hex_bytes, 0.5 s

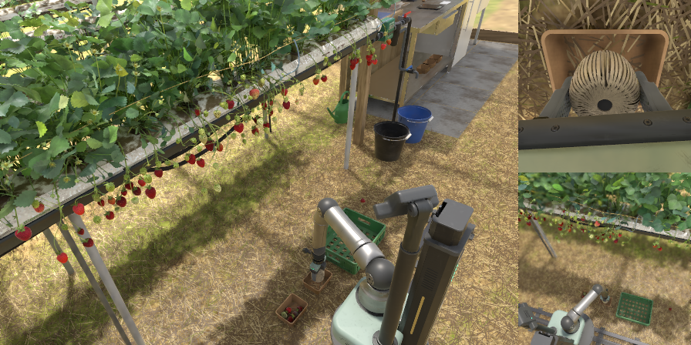R 205 1694 1275, 0 100 0, 59 0 81, 72. Camera 1781, -5 59 80, 100 8 0

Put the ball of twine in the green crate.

7829CF2F5800800800645
